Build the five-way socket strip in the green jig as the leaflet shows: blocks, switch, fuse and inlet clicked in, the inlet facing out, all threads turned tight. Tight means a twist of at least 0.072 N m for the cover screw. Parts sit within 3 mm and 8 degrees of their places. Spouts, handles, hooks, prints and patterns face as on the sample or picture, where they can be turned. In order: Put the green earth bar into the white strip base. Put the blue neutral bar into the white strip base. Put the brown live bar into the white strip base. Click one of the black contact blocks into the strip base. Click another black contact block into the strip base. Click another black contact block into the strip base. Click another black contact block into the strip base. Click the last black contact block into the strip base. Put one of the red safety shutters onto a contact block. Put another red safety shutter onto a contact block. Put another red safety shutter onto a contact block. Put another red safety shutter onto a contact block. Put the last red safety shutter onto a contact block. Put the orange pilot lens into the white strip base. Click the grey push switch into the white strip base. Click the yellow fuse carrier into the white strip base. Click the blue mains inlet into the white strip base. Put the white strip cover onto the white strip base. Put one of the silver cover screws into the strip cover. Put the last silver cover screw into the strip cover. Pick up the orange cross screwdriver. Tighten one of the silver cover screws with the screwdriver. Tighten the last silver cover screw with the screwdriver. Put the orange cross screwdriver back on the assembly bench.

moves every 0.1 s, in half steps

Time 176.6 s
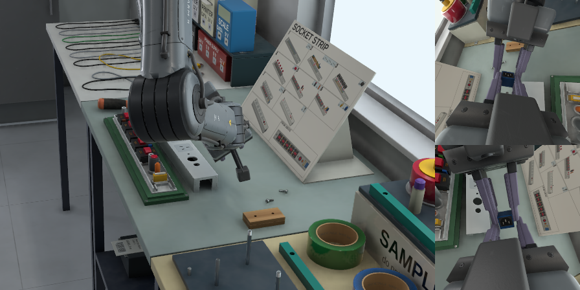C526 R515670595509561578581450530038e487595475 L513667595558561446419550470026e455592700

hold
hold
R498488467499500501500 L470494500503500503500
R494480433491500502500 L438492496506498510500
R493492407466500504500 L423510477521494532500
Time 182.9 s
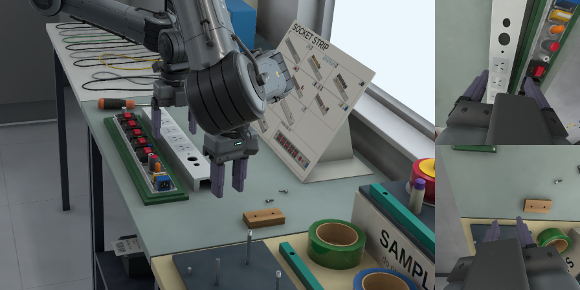C526 R514670547500600501584500554038e507588473 L484678628500600499407500463079e406605663

L507522571503498500500
L505524539
L505516517
L501506504
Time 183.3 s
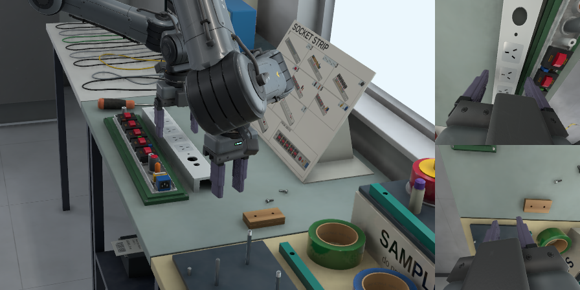C526 R514670547500600500584500554038e507588473 L484682636500600500407500463079e405604663

hold
hold
hold
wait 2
L500514500
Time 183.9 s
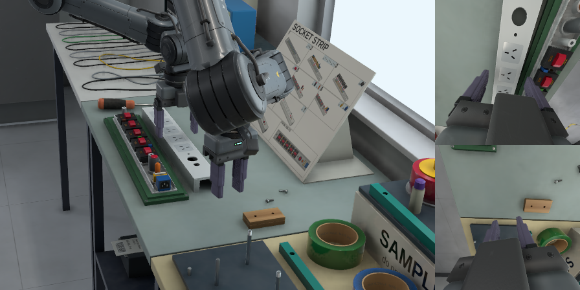C526 R514670547500600500584500554038e507588473 L484682636500600500407500463079e405604664

L501526501
L500532503
L499532501
L499524501
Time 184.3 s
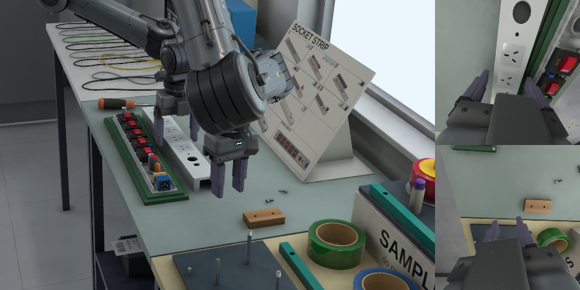C526 R514670547500600500584500554038e507588473 L484688636500600500407500463079e409604670

L501514501
L500506500
L500502500
L500500500499500501500
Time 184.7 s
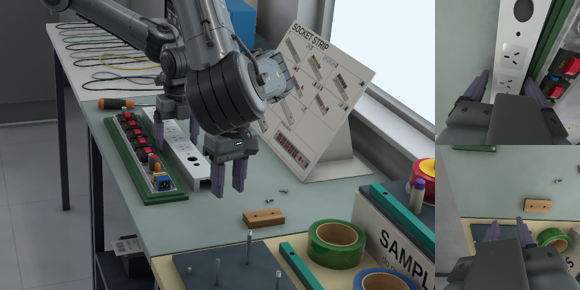C526 R514670547500600500584500554038e507588473 L484690636500600500407500463079e410604671

L500500500499500501460
L500500500500500500460
L500500500500500500460
hold
